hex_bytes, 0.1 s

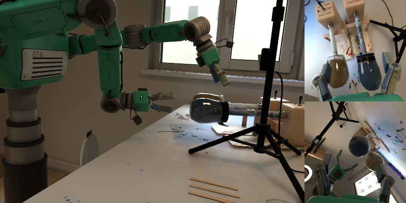R 79 160 865, 100 0 -3, 2 57 82, 105. L 260 83 898, 50 87 -2, -3 0 -100, 116. Camera 1052, 1 18 98, 100 -5 0

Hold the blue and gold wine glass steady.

812809833800800800177800800800800800800000
